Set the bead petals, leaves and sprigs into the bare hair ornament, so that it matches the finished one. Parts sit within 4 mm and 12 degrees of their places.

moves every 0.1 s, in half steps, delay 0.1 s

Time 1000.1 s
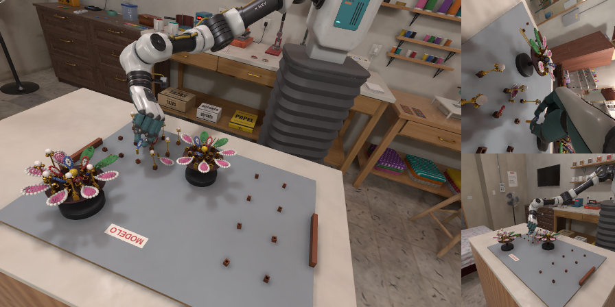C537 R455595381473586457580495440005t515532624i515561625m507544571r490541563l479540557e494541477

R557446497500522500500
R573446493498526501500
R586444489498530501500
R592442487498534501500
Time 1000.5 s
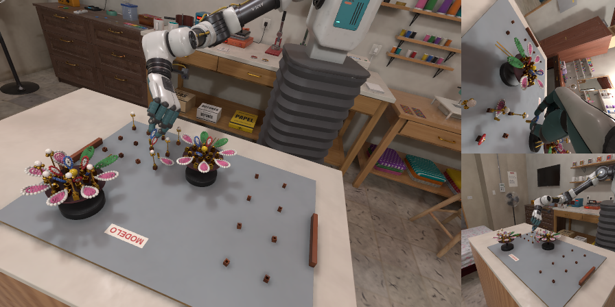C537 R468585380465586462568496427005t515532624i515561625m507544571r490541563l479540557e492542489

R598448486498536501500
R597456484498538501500
R597466484500540500500
R595482484501540502500
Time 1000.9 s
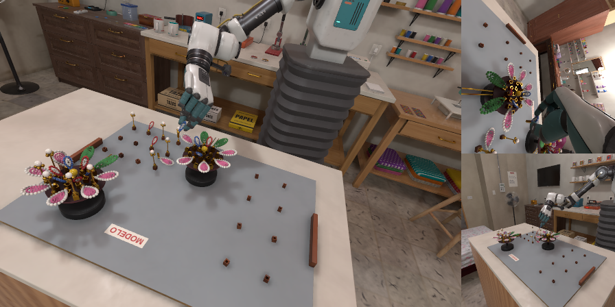C537 R487576377456586472546495411005t515532624i515561625m507544571r490541563l479540557e505556486

R591500485501538502500
R582518488501534502500
R560530492501526502500
R536536496501516502500
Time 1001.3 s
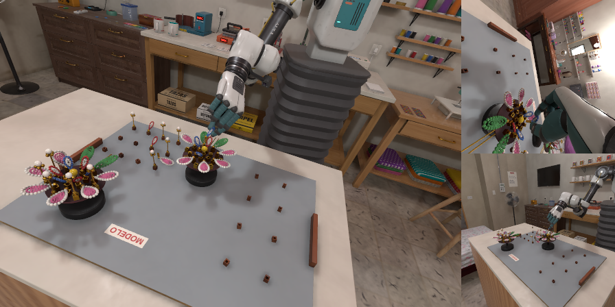C537 R504579375451585484523495403005t515532624i515561625m507544571r490541563l479540557e534571476

R518528499
R507518502
hold
R502500501
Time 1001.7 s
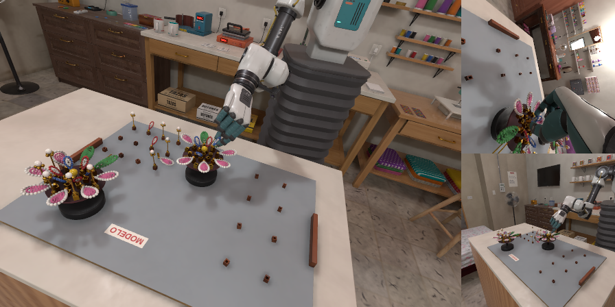C537 R506584375450585485521495402005t515532624i515561625m507544571r490541563l479540557e539572476

hold
hold
hold
hold
hold
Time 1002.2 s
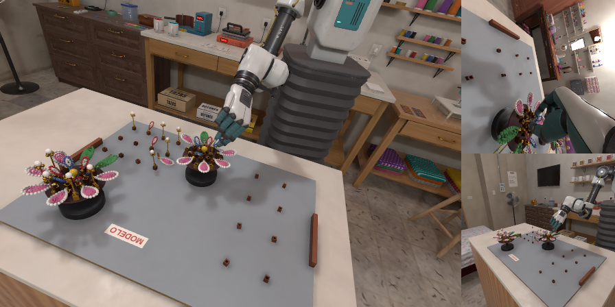C537 R506584374450585485521495402005t515532624i515561625m507544571r490541563l479540557e539572476

R500498500
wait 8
R502500501
R502502501502500501500
R502504501
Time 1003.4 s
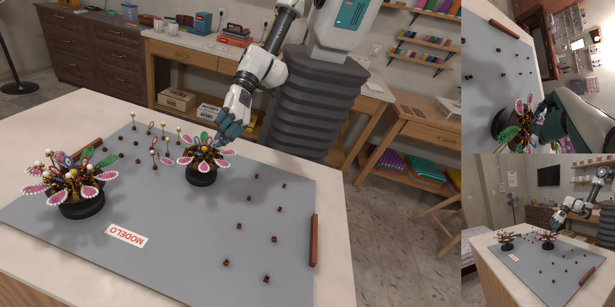C537 R506584374450585485521495402005t515532624i515561625m507544571r490541563l479540557e539572476

R502504501502498501500
R502504501
R502502501
R502502501
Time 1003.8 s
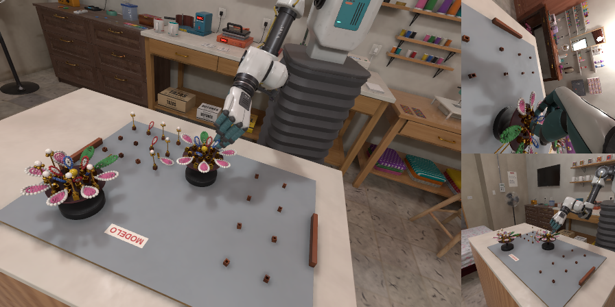C537 R506586374449585486522497402005t515532624i515561625m507544571r490541563l479540557e539573476

R502502499
hold
R502498501
R502500501
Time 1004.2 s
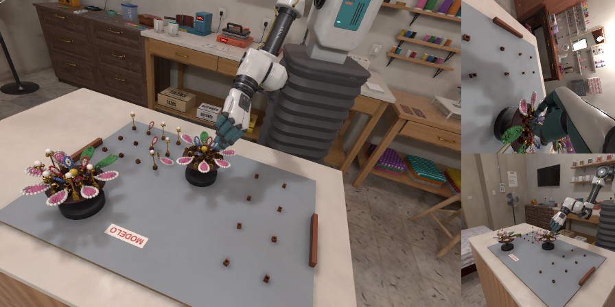C537 R506587374449585486522497402005t515532624i515561625m507544571r490541563l479540557e539573476

hold
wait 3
R502498501
R502500501
R502502501
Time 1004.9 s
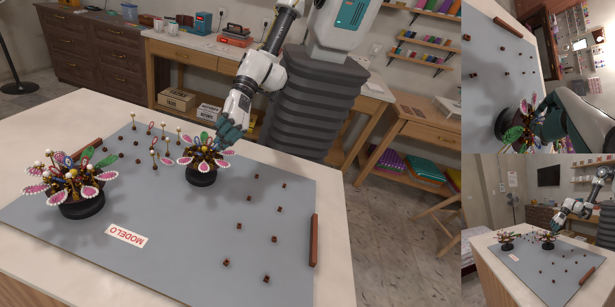C537 R506587374449585486522497402005t515532624i515561625m507544571r490541563l479540557e539573476

R502502501
R502502501
R502502501
hold
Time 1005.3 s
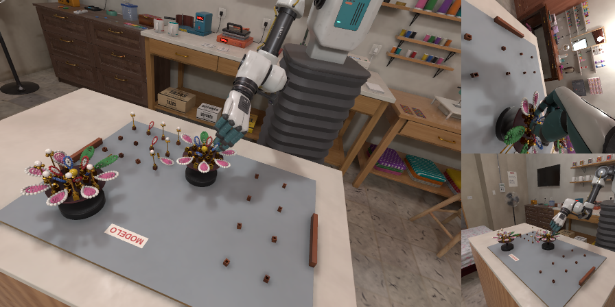C537 R506588374449585486522497402005t515532624i515561625m507544571r490541563l479540557e540573477

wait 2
Rt500501500i500499500
Rt499500500i500499500
Rt500498500i500502500
Rt500497500i500503500
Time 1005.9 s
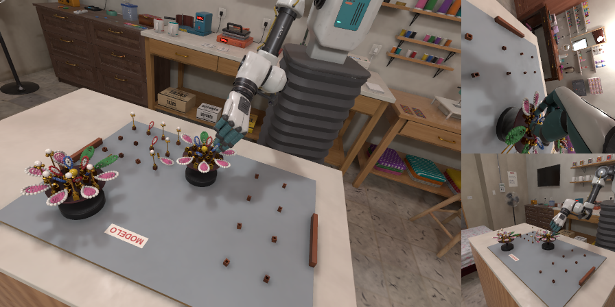C537 R506589374449585486522497402006t515531624i515561625m507544571r490541563l479540557e540573477

hold
Rm500500501r500500501l500500501
Ri499502500m500500502r500500502
Rl500500502
R502496499t500499500m499500502r500500502
R502492501
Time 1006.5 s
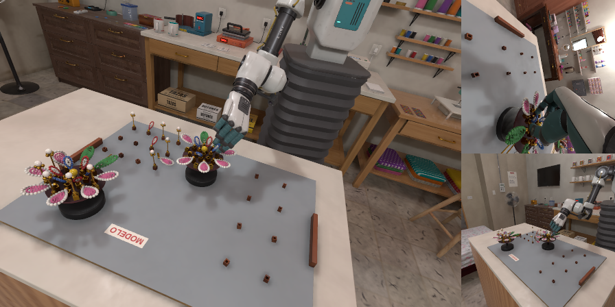C537 R506588374449585486522497402011t515529624i515565625m507544573r490541565l478540558e540573477

R501486502r500500501l500499501
R497474505500498500500m500500501
R486466508500492500500t500498500i500502500r500500501
R467460517498486501500
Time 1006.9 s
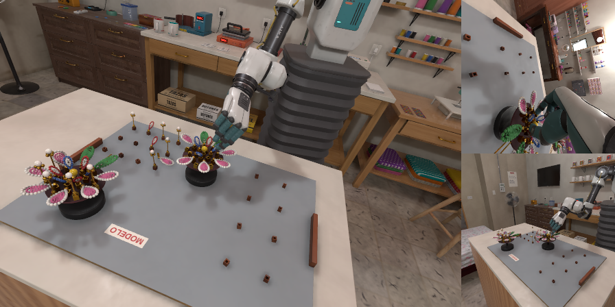C537 R504584375450585485524497403012t515528624i515566625m506544574r490541566l478539559e536572477

R450466528498478501500i500501500l501500500
R437476536498472501500
R430488540498468501500
R426494541498466501500
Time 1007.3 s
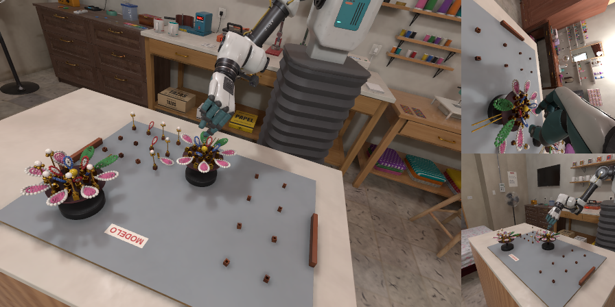C537 R492580381452584475542496409014t515527624i515566625m506544574r490541566l479539560e509560491

R428502540498466501500
R428516540498466501500
R430530538500468500500
R434536533500472500500
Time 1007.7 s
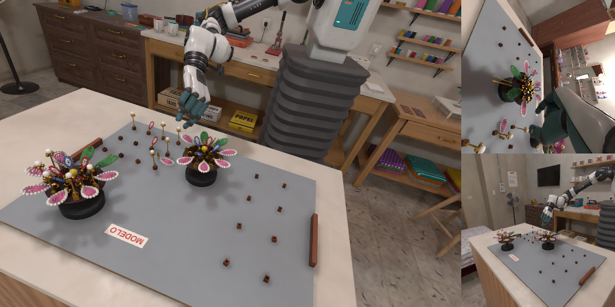C537 R478583389459584464560496420014t515527624i515566625m506544574r490541566l479539560e490538502

R443536528498476501500
R449536526498478501500
R449542526498478501500
R451550526498476501500
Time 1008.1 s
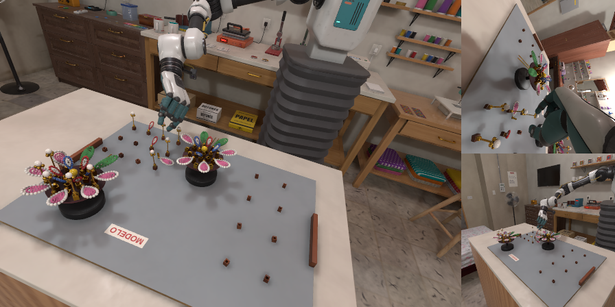C537 R466591394465583457573496432014t515527624i515566625m506544574r490541566l479539560e483523503

R468548519499480498500
R484540511499488498500
R497526505
R502514501501498502500
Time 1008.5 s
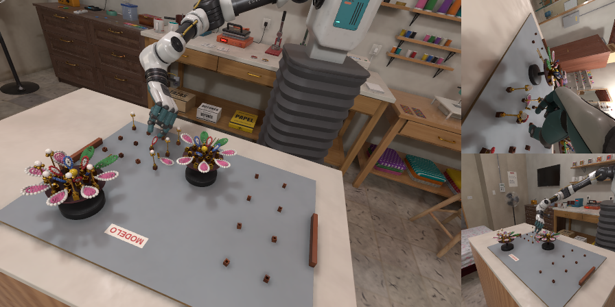C537 R459601398471583452580494441014t515527624i515566625m506544574r490541566l479539560e486532499

hold
hold
R502496501
hold
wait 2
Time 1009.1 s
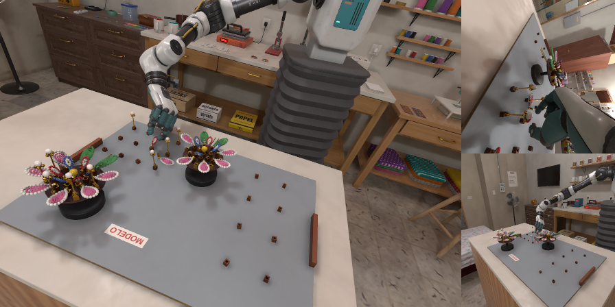C537 R459602398470583453581495441014t515527624i515566625m506544574r490541566l479539560e487533499

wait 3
R502498501
R502502501500498500500
R502504501
R504506499
R504508499
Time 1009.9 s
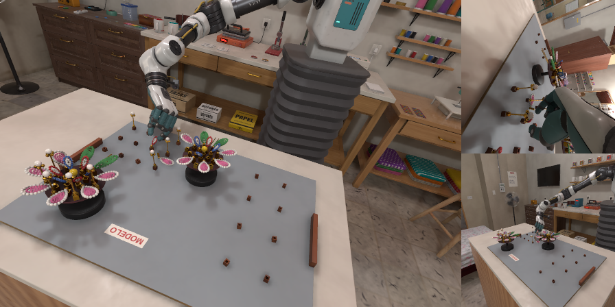C537 R459603398471583452581495442014t515527624i515566625m506544574r490541566l479539560e487534499

R502508499
R502506501
R502504501
R502502501
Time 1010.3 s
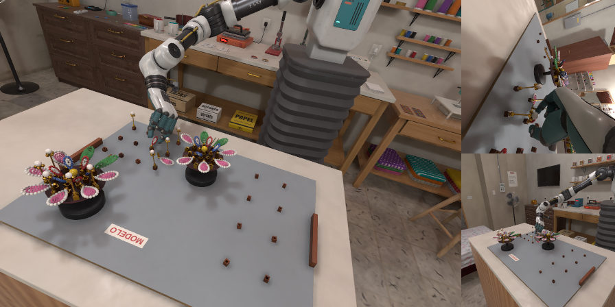C537 R459605398471583452581495442014t515527624i515566625m506544574r490541566l479539560e488536498

R502500499
hold
hold
hold
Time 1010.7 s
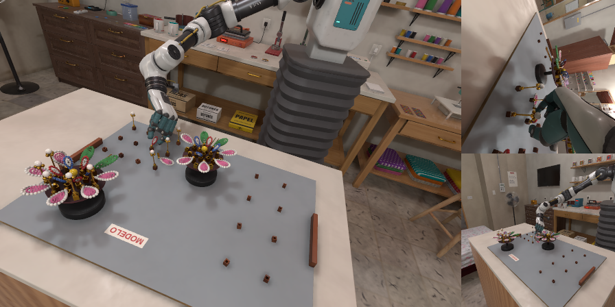C537 R459606398471583452581495442014t515527624i515566625m506544574r490541566l479539560e489537498

Rt500505500i500495500
hold
Ri500495500
Rt501504500i501495500
Rt500504500i500495500
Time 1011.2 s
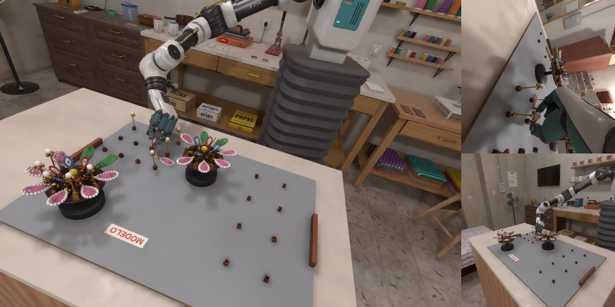C537 R459606398471583452581495442007t515531624i515561626m506544574r490541566l479539560e489537498

Rt501500500i500498500
Rt500502499i500497498m500500499r500500499l500500499
Rm500500497r500500498l500500498
Rt500505499i501495499r500500497
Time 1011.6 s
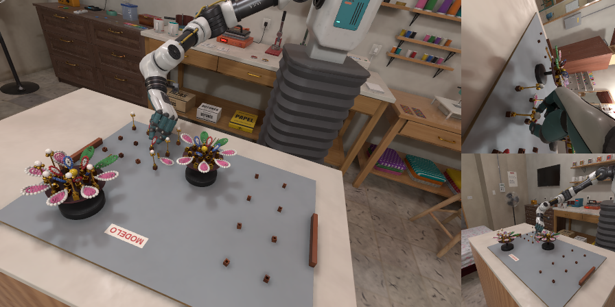C537 R459606398471583452581495442006t515531624i516560625m506544573r490541565l479539559e489537498

Rm500500497l500500498
hold
hold
hold
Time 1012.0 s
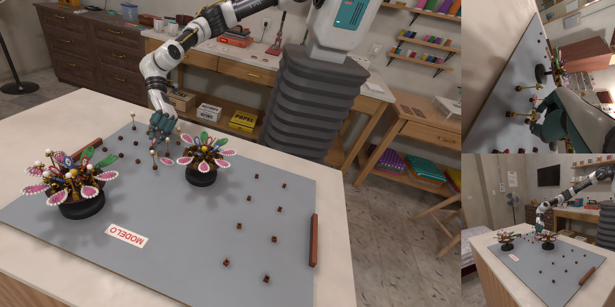C537 R459606398471583452581495442005t515531624i516559626m506544571r490540563l479539557e489537498

R503496497511500501500
R504494493519500501500
R504494493515502500500
R503494497r499500499
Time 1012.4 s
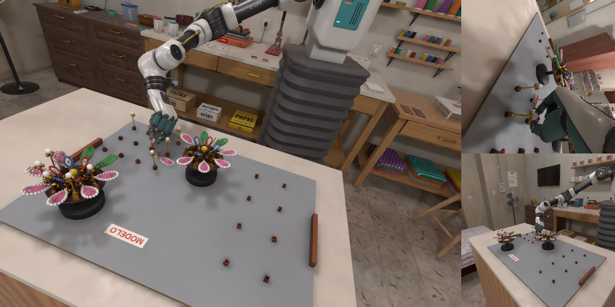C537 R459606397471587460581500441002t515533624i516557625m506544570r490540563l479539557e490539495

hold
R500492500
hold
R502490499
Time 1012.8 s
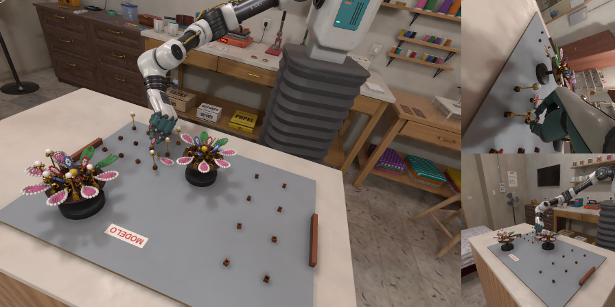C537 R459606397471587460581500441002t515533624i516557625m506544570r490540562l479539557e490538495

hold
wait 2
Rt500501500i500499500
Rt499500500i499500500
Rt500498500i500502500
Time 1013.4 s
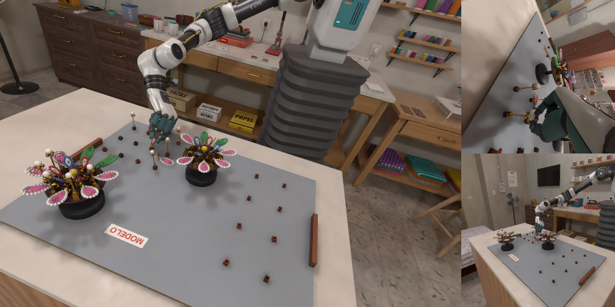C537 R459605397471587460581500441003t516533624i516557626m506544570r490540562l479539557e490538495

Rt500496500i500504500
Rt500493500i500509500m500500501r500500501l500500501
Rt499493500i499510500m500500502r500500502l500500502
Rt500498500i499506500
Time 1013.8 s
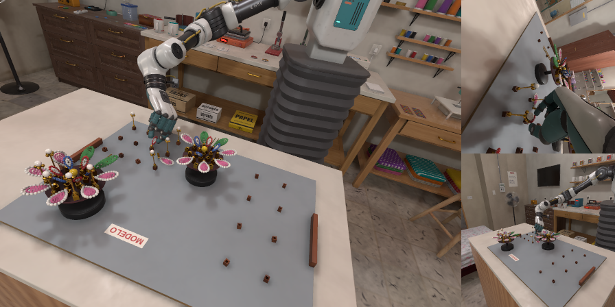C537 R459605397470587460581500441013t516526624i516565626m506544571r490540563l478539558e490538495

Rt499500500m500500502r500500502
R503498503498500501500r500500502l501500501
R504498505492498502500m500500502
R504498505490498501500
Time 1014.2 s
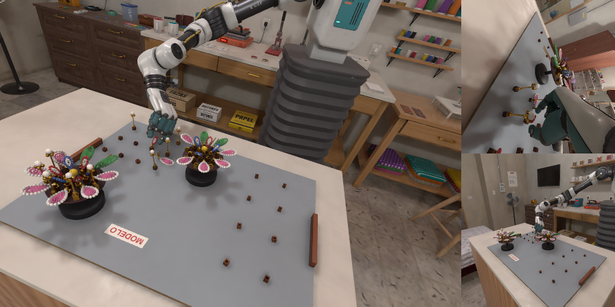C537 R459605397470586459581500441015t515526624i515568626m506544573r490540566l479539559e489538495

R504498505487498499500
R501498504490498501500
hold
hold
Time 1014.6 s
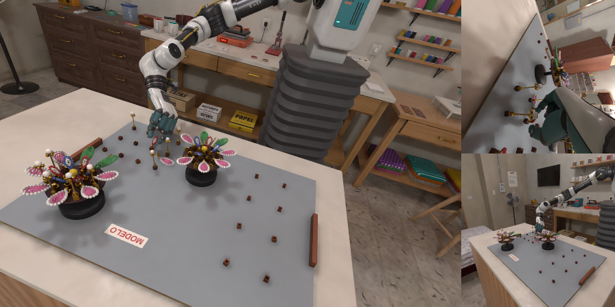C537 R459605398471583452582496443015t515526624i515568626m506544574r490540566l479539559e488536498

R504496499
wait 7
R502498501
R502500501
R502502501
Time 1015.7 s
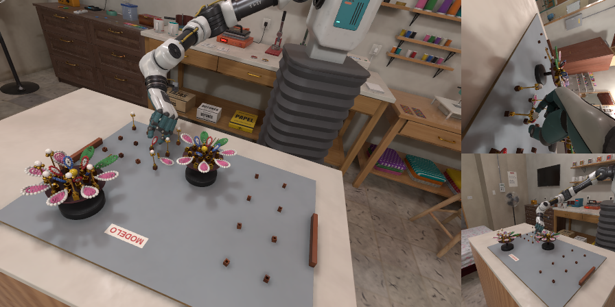C537 R459606398471583452582496443015t515526624i515568626m506544574r490540566l479539559e488536498

hold
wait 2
Rt500506500i500495500
hold
Ri500494500
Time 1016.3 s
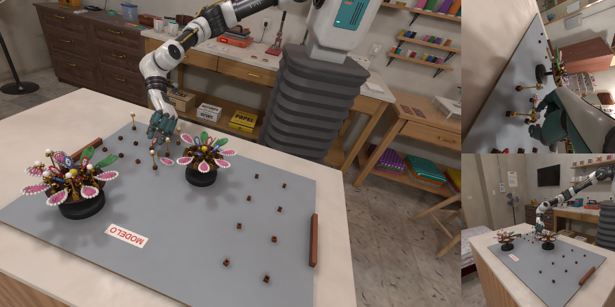C537 R459606398471583452582496443011t515529625i515565626m506544574r490540566l479539559e489536498

Rt500505500i500494500
Rt500505500i500494500
Rt500501499i500497499
Rt501503499i501496499m500500498r500500499l500500499
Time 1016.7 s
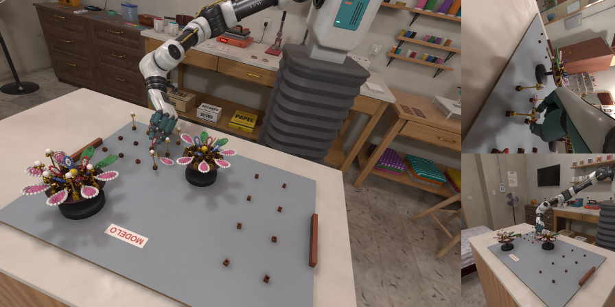C537 R459606398471583452582496443005t515532625i515561626m506544574r490540566l479539559e489536498

Rm500500497r500500498l500500498
Ri501498499r500500497
Rt500503499i500498499m500499498
hold
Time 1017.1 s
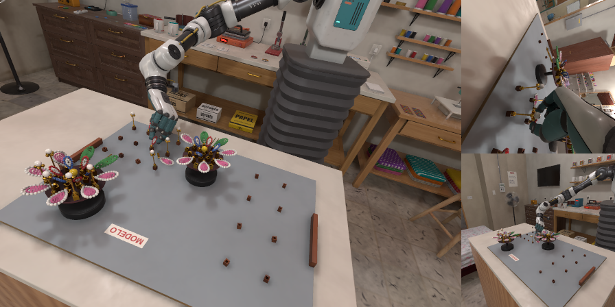C537 R459606398471583452582496443005t515532625i516560626m506544572r490540564l479539558e489536498

hold
hold
hold
hold
R504496499
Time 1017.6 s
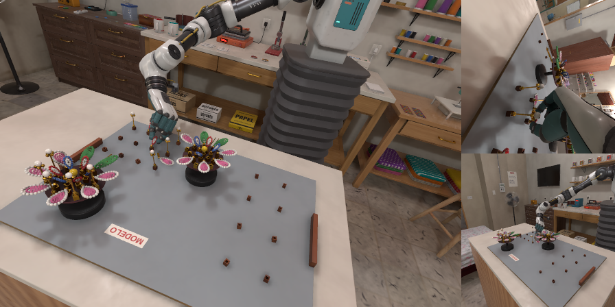C537 R459606398471583452582496443005t515532624i516561626m506543571r490540563l479539557e489536498

hold
hold
hold
R504494499502500499500
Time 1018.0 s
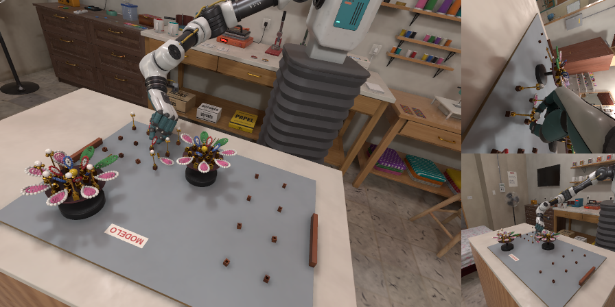C537 R459606398471583452582496443005t515532624i516561626m506543571r490540563l479539557e489537497

R503492497505502496500
R503492497507502496500
R501492498508500498500
R501492498
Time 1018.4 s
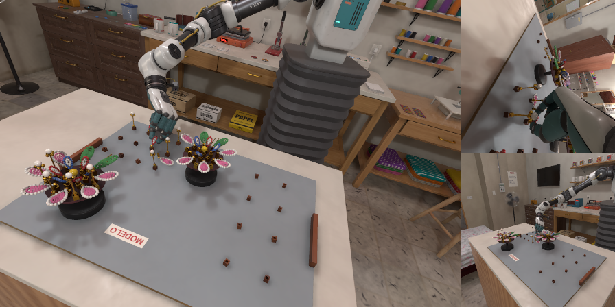C537 R459606397472585455581496442005t515532624i516561626m506543571r490540563l479539557e489537496

R502492499502500499500
hold
hold
hold
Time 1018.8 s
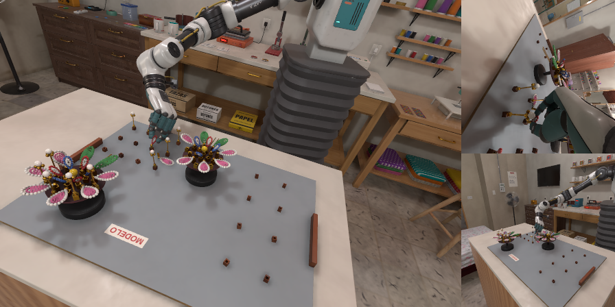C537 R459605397473586457581497442005t515532624i516561626m506543571r490540563l479539557e489537495

R504496499
R504494499
hold
R502492501
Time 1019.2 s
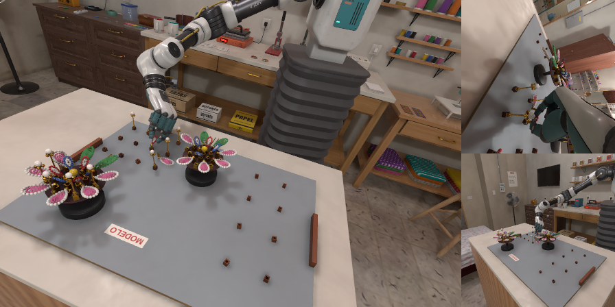C537 R459604397472586457581497442005t515532624i516561626m506543571r490540563l479539557e489537495

R502490501
R502486499
R502480499
R504474501
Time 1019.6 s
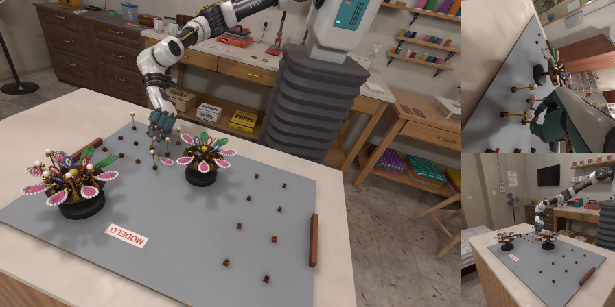C537 R459603397472586457581497442005t515532624i516561626m506543571r490540563l479539557e488536496

R506466500502504499500
R509458495500510500500
R518450489500520500500
R527446484500528500500
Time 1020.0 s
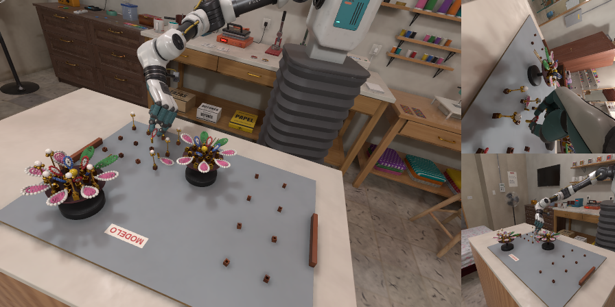C537 R460596396470586458578497438005t515532624i516561626m506543571r490540563l479539557e485528499

R532444481500530500500
R533446478498532501500
R535444476498534501500
R537442475498536501500
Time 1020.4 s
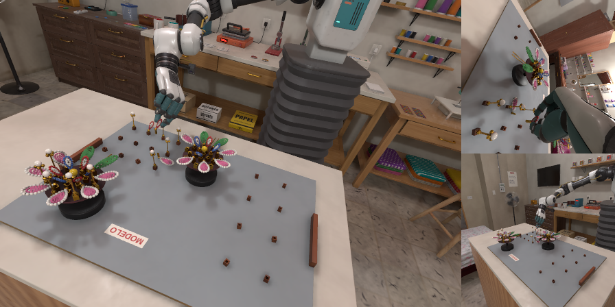C537 R465587393463586465565497424005t515532624i516560626m506543571r490540563l479539557e483523502

R537442475498538501500
R537446475498540501500
R534456474498540501500
R534472472498538501500
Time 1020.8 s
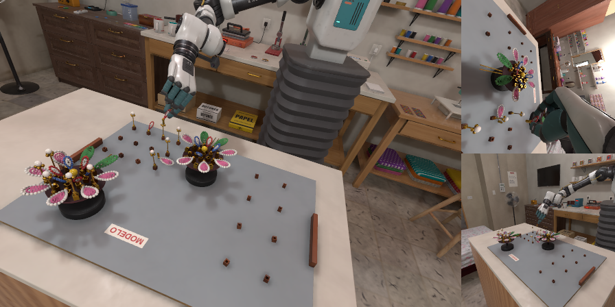C537 R473574388454586477540496408005t515532624i516560626m506543571r490540563l479539557e489537499

R536486472498538501500
R536494473499540502500
R536498473501540502500
R536498473501540502500
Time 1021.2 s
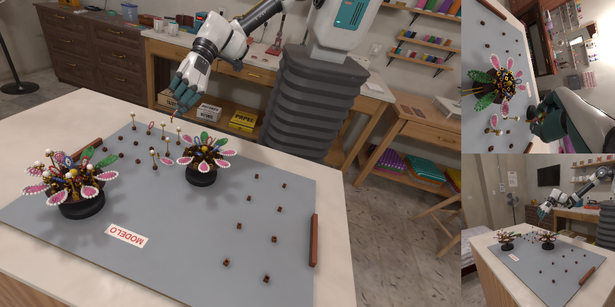C537 R479572383449585489513495401005t515532624i516560626m506543571r490540563l479539557e510559483

R534498474501538502500
R535498476499538502500
R533498476499540502500
R533498476501540502500
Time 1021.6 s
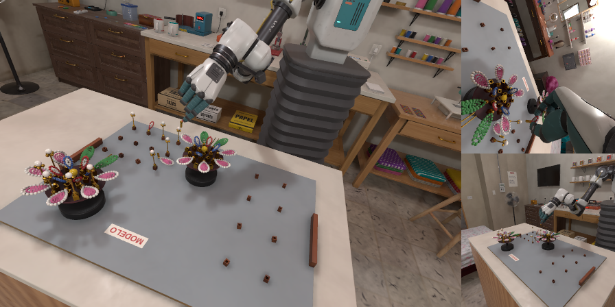C537 R486572378448585503485494401005t515532624i516561626m506543571r490540563l479539557e531567467

R534496474501538502500
R534496474501538502500
R532500475499540502500
R533502476499540502500
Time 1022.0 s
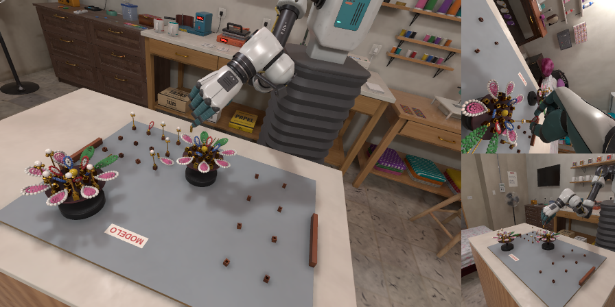C537 R493572372451585518458495409005t515532624i516561626m506543571r490540563l479539557e545564454

R533514476501538502500
R533530476501538502500
R530542479501534502500
R525542485499528502500
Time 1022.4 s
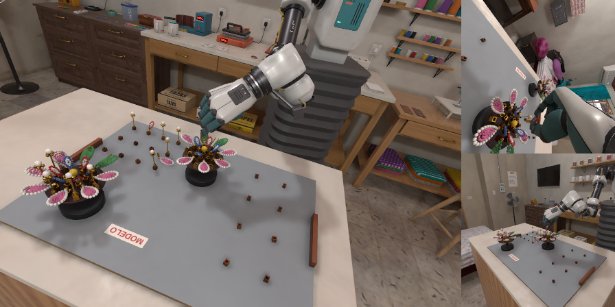C537 R500577368457585531434494425005t515532624i516561626m506543571r490540563l479539557e554559444

R516532491499520502500
R509518495500510500500
R504506499500504500500
R502500501
